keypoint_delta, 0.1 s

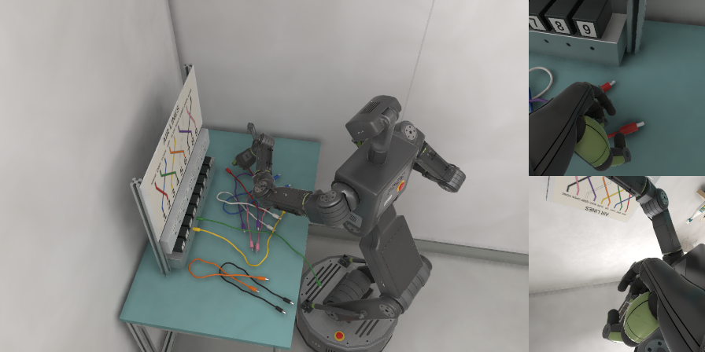R 378 1429 1435, -19 -98 2, -84 15 -51, 17, tips 17 24 107, 17 69 108, 6 44 74, -10 40 66, -21 39 59. L -116 1713 1521, 2 87 50, 88 -25 40, 17, tips 17 -25 106, 17 -69 108, 6 -43 74, -10 -40 66, -21 -39 59. Base. Camera 1746, -1 77 64, 100 2 0

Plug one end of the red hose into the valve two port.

R500500501505500501497501497t500500500i500501500m500500500r500500500l500500500 L515507515467513484473501486t500500500i500500500m500500500r499500500l501500500 B500500500
